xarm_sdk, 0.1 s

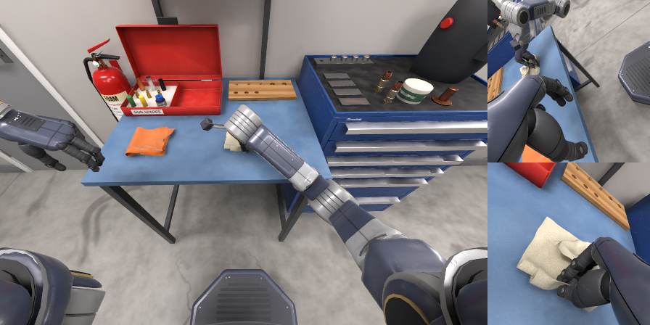R 555 -2 867, 5 -1 -100, 99 -14 5, 0, tips 15 35 126, 23 49 125, 5 49 125, -10 42 56, -22 42 51. L 362 392 1000, 0 0 -100, -8 100 0, 65, tips 15 -7 124, 24 -86 125, 7 -87 125, -10 -41 66, -21 -39 59. Base. Head 0 52. Camera 108 2 1340, 61 0 -79, 0 -100 0
right.set_servo_cartesian([554.6, -1.6, 866.8, 177.1, 0.2, 81.7])
right.set_gripper_position(0)
right.move_thumb(14.6, 34.8, 125.7)
right.move_index(23.4, 48.6, 125.1)
right.move_middle(5.2, 49.1, 125.0)
right.move_ring(-10.3, 42.4, 56.0)
right.move_little(-21.9, 41.9, 50.9)
left.set_servo_cartesian([362.5, 392.1, 1000.4, -179.9, 0.0, -175.2])
left.set_gripper_position(575)
left.move_thumb(14.8, -6.6, 124.3)
left.move_index(23.5, -86.3, 125.5)
left.move_middle(6.6, -87.0, 125.0)
left.move_ring(-9.7, -40.5, 66.3)
left.move_little(-21.2, -38.8, 59.4)
base.move(0.0, 0.0, 0.0)
head.move(0.0, 51.9)

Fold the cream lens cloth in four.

right.set_servo_cartesian([555.6, -1.7, 868.2, 177.1, 0.2, 81.7])
right.move_thumb(18.2, 69.3, 109.9)
right.move_index(18.8, 33.3, 118.4)
right.move_middle(4.7, 36.3, 117.4)
right.move_ring(-10.7, 42.7, 55.6)
right.move_little(-21.3, 41.1, 51.5)
left.set_servo_cartesian([362.6, 392.2, 1000.3, -179.9, 0.0, -175.2])
left.set_gripper_position(571)
left.move_thumb(15.0, -7.4, 125.0)
left.move_index(23.5, -86.0, 125.5)
left.move_middle(6.6, -86.2, 125.7)
left.move_ring(-9.7, -40.6, 66.4)
left.move_little(-20.9, -38.7, 59.3)
